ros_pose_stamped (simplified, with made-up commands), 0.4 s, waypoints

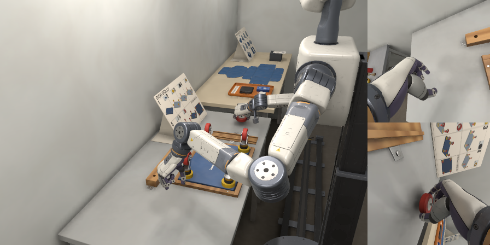R 432 -471 31, 10 -64 -76, 99 14 0, 38, tips 15 9 125, 15 80 125, 6 44 65, -10 41 58, -21 40 52. L 491 380 146, -21 -12 -97, -86 -46 25, 30, tips 15 -16 124, 15 -78 125, 6 -44 74, -10 -40 66, -21 -39 59. Base. Camera 88 1218 847, 35 -83 -44, -93 -37 -4
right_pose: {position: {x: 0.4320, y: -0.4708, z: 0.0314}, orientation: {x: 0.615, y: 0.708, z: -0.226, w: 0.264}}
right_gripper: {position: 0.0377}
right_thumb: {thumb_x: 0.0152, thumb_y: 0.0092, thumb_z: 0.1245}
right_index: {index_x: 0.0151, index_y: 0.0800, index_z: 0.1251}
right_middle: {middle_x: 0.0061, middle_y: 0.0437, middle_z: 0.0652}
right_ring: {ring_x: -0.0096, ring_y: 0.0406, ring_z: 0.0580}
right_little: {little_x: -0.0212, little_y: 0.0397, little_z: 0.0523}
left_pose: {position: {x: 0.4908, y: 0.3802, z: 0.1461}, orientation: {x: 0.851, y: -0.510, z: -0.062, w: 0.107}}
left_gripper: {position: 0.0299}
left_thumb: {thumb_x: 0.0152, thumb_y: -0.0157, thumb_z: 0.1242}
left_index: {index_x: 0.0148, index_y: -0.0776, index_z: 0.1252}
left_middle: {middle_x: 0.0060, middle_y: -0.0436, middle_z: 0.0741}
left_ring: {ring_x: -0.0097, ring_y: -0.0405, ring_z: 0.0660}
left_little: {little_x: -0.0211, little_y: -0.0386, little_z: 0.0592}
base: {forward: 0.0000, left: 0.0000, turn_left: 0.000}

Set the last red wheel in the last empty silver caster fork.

right_pose: {position: {x: 0.4214, y: -0.3964, z: 0.0882}, orientation: {x: 0.566, y: 0.784, z: -0.155, w: 0.203}}
right_gripper: {position: 0.0229}
right_thumb: {thumb_x: 0.0163, thumb_y: 0.0299, thumb_z: 0.1225}
right_index: {index_x: 0.0171, index_y: 0.0613, index_z: 0.1223}
right_middle: {middle_x: 0.0061, middle_y: 0.0447, middle_z: 0.0626}
right_ring: {ring_x: -0.0097, ring_y: 0.0409, ring_z: 0.0574}
right_little: {little_x: -0.0213, little_y: 0.0409, little_z: 0.0511}
left_pose: {position: {x: 0.4904, y: 0.3803, z: 0.1461}, orientation: {x: 0.851, y: -0.510, z: -0.062, w: 0.107}}
left_gripper: {position: 0.0296}
left_thumb: {thumb_x: 0.0152, thumb_y: -0.0158, thumb_z: 0.1242}
left_index: {index_x: 0.0148, index_y: -0.0775, index_z: 0.1252}
left_middle: {middle_x: 0.0058, middle_y: -0.0438, middle_z: 0.0741}
left_ring: {ring_x: -0.0098, ring_y: -0.0407, ring_z: 0.0659}
left_little: {little_x: -0.0207, little_y: -0.0386, little_z: 0.0592}
